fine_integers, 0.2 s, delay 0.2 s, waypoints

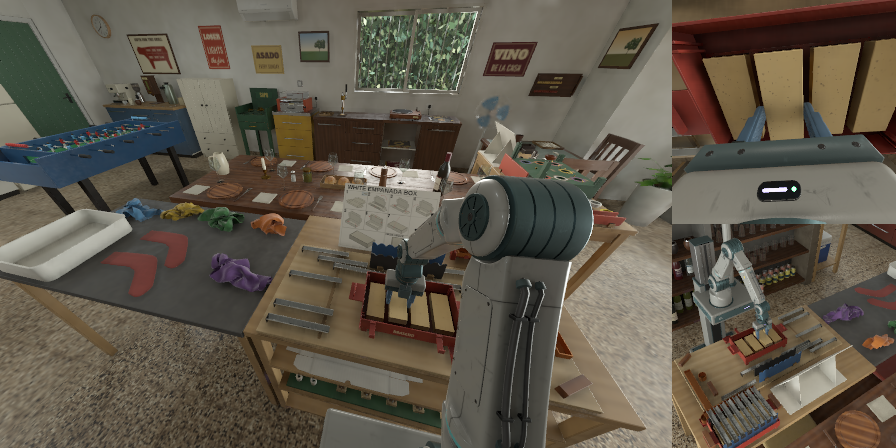R 485 52 86, 0 1 -100, -3 -100 -1, 55. Base. Camera 9 167 726, 79 16 -59, 20 -98 0
48526,5245,8649,-31265,400,-38,5460,0,0,0

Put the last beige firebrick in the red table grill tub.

48670,5297,8148,-31264,416,-58,4060,16,0,9
